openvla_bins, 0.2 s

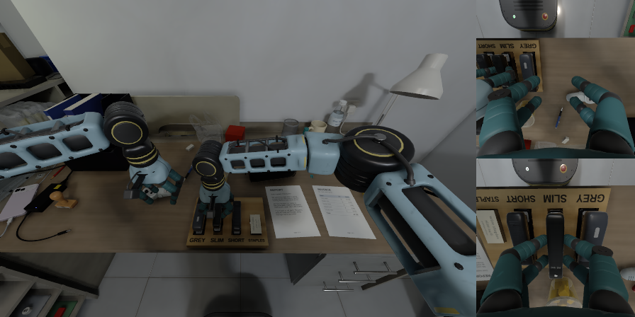R -65 165 521, 0 75 67, -100 0 0, 18, tips 18 -17 130, 19 17 131, -19 17 130, -19 -17 131. L -206 101 448, 0 74 67, -100 -1 1, 45, tips 19 31 131, 19 -30 131, -19 -31 131, -19 31 131. Base. Head 0 42. Camera 544, 0 -74 -67

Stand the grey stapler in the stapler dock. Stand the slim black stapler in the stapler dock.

128 130 131 128 128 128 8 128 128 128 128 128 128 128 128 128 128 128 128 128 128 128 128 128 128 105 128 128 128 128 128 128 128 128 128 128 128 128 128 128 128 128 128
